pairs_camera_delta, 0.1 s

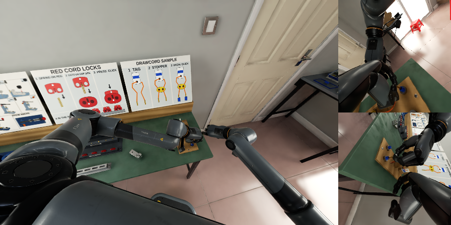R 257 125 701, 17 13 98, -96 -22 19, 6, tips 18 31 108, 25 62 109, 6 44 74, -13 41 66. L 142 170 660, 4 57 82, -97 22 -10, 0, tips 17 -39 107, 24 -49 108, 6 -45 64, -14 -43 57. Base. Head 15 49. Camera 1456, 0 -66 -75

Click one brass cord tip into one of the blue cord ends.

R: position x=+0 y=+0 z=+0 grip=-1 thumb thumb_x=+0 thumb_y=+0 thumb_z=+0 index index_x=+0 index_y=-1 index_z=+0 middle middle_x=+0 middle_y=+0 middle_z=+0 ring ring_x=+0 ring_y=+0 ring_z=+0 | L: position x=-1 y=+1 z=+2 rotation rx=-0.1 ry=-0.1 rz=+0.0 thumb thumb_x=+2 thumb_y=-10 thumb_z=-5 index index_x=+0 index_y=+9 index_z=-6 middle middle_x=+0 middle_y=+0 middle_z=+0 ring ring_x=+0 ring_y=+0 ring_z=+0 | base forward=+0 left=+0 turn_left=+0.0
